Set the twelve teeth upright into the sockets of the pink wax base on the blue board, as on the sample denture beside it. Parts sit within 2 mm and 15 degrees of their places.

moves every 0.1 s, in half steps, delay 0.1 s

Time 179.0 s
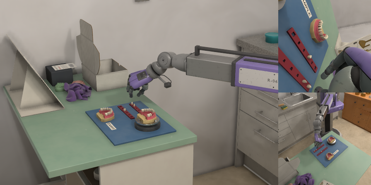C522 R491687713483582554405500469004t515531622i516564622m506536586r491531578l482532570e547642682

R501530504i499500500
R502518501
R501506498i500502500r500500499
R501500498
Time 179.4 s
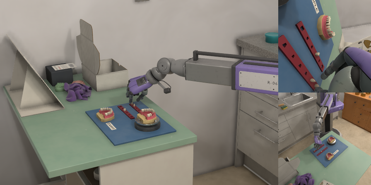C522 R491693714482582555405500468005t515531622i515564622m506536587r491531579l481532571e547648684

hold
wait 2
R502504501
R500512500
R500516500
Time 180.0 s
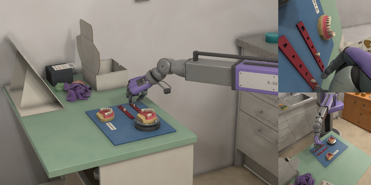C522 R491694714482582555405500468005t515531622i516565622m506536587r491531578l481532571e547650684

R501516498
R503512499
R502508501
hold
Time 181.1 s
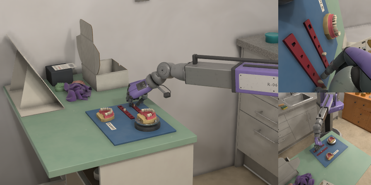C522 R491697714482582555405500468004t515531622i516564622m506536587r491531578l481532571e547652684

Rt501505500i502496499
Rt501505500i501496499
Rt501505500i501496499
Rt501506499i501496499
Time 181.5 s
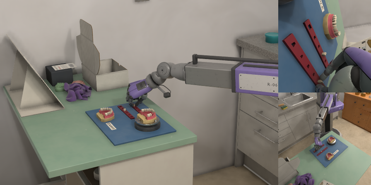C522 R491697714482582555405500468000t515537622i518559621m506536587r491531578l481532571e547652684

Rt501508498i501496499
Rt501508498i501496499
Rt501508498i501496499
hold
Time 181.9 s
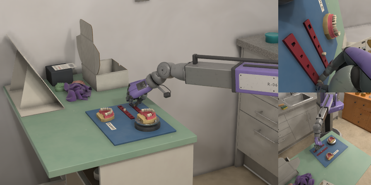C522 R491697714482582555405500469000t516540622i519557621m506537587r491531578l481532571e547652684

Rt500508498
hold
Rt499506498
R500498500t499505498
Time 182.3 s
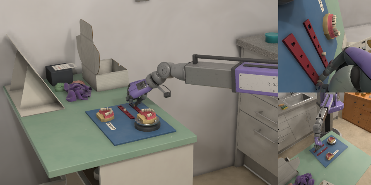C522 R491697714482582555405500469000t516540623i519557621m506537587r491531578l481532571e547652684

Rt499503498
R502496501
R502494501
hold
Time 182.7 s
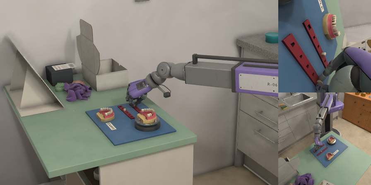C522 R491697714482582555405500468000t515540622i519557621m506537587r491531578l481532571e547652684

R503494499t500505498
Rt500508497
R501494498t500509497
R500494500t500509497
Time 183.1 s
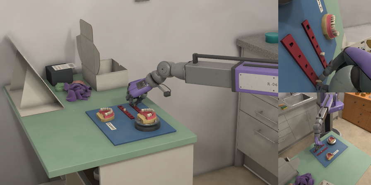C522 R491696714482582555405500468000t515540622i519557621m506537587r491531578l481532571e547651684

R500494500
R502492501
R503488499
R503486499
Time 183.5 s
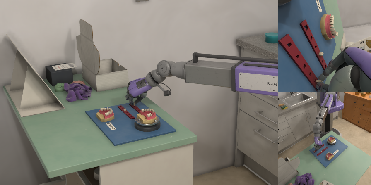C522 R491695714482582555405500469000t515541622i519557621m506537587r491531578l481532571e547650684

R501488498
R500492500
hold
hold
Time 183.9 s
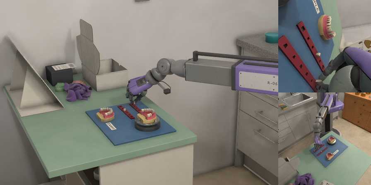C522 R491693714482582555405500468000t515541622i519557621m506537587r491531578l481532571e547649684

hold
R503486499
R503474497
R505460491500504500500
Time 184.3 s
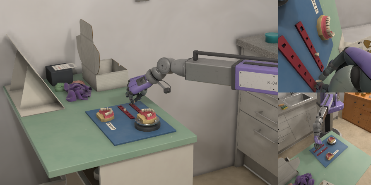C522 R491692714482582555405500469000t515541622i519557621m506537587r491531578l481532571e547648684

R506452483498510499500
R513452462498518499500
R520456443499526502500
R529466423499532502500
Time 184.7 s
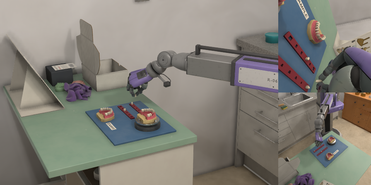C522 R493683708487582555403500477000t515541622i519557621m506537587r491531578l481532571e547641679

R533472410499536502500
R538480403497536501500
R539486399497538501500
R539490399497538501500
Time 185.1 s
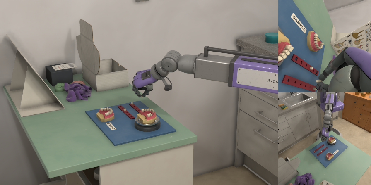C522 R502678688501583556400498505000t515541622i519557621m506537587r491531578l481532571e552636652

R535494404499536502500
R531500418500534500500
R526504431498530499500
R520510450497524501500
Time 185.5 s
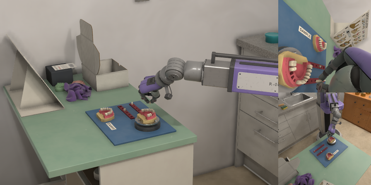C522 R508677672512583554404497527000t515541622i519557621m506537587r491531578l481532571e554636636

R514516465497520501500
R507520481
R503522492
hold
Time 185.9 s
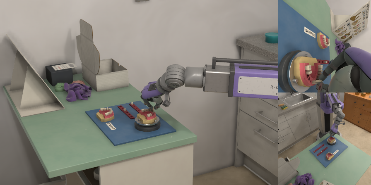C522 R511681665518584552407497537000t515541622i519557621m506537587r491531578l481532571e554638628

R501506503
hold
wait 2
R500500500
R500502500
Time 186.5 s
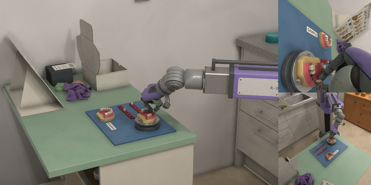C522 R511682665518584552407497537000t515541622i519557621m506537587r491531578l481532571e553640628

R502504501
R502504501
R502504501
hold
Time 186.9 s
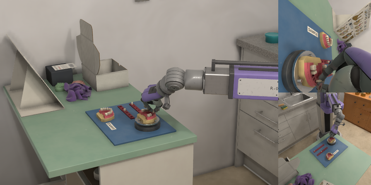C522 R511683665518584552407497537000t515541622i519557621m506537587r491531578l481532571e553640628

R502502501
hold
hold
hold
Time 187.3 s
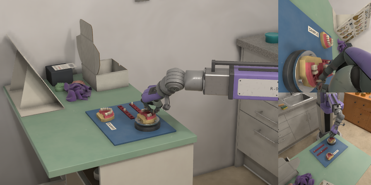C522 R511684665518584552407497537000t515541622i519557621m506537587r491531578l481532571e554641628

R499496502
R499492502
R502490501
R502492501
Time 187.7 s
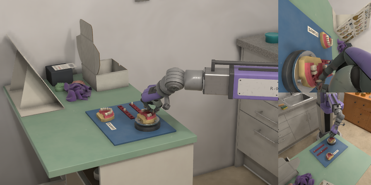C522 R510683665518584552407497537000t515541622i519557621m506537587r491531578l481532571e553640628

R502494501
hold
hold
hold
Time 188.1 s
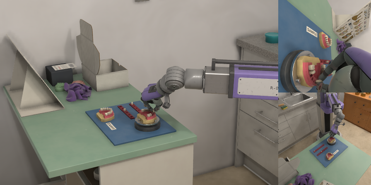C522 R511682665518584552407497537000t515541622i519557621m506537587r491531578l481532571e553639628

R500502500501500498500
R500504500
R500504500
R502504501
R501504503
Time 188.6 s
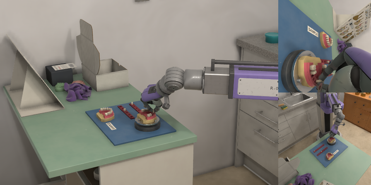C522 R510683665519583552407498537000t515541622i519557621m506537587r491531578l481532571e553640628

R501504503
hold
hold
hold
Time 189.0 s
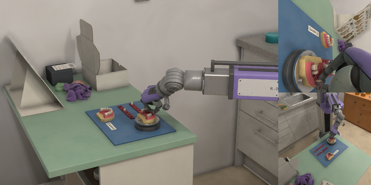C522 R510684666519584552407498537000t515541622i519557621m506537587r491531578l481532571e553641628

R502502501
hold
hold
R500500500
hold
